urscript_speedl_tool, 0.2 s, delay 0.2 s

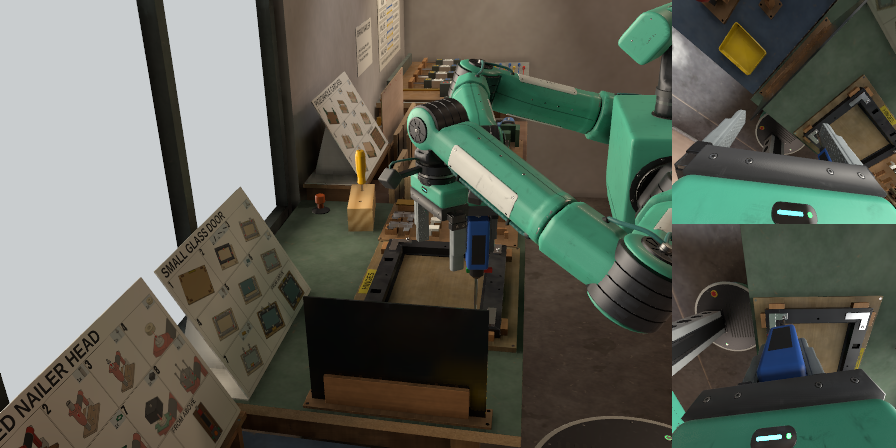R 244 620 1257, 0 100 2, -100 -1 8, 42. L 138 513 1037, 1 100 0, -33 0 94, 110. Base. Camera 821, -2 41 91, 100 6 0

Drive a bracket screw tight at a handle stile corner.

speedl(in_tool([0.000, 0.000, 0.000, 0.00, 0.00, 0.00]), a=5) # right
rq_move(182) # right
speedl(in_tool([0.000, 0.000, 0.000, 0.00, 0.00, 0.00]), a=5) # left
rq_move(0) # left
set_base([0.000, 0.000, 0.00])
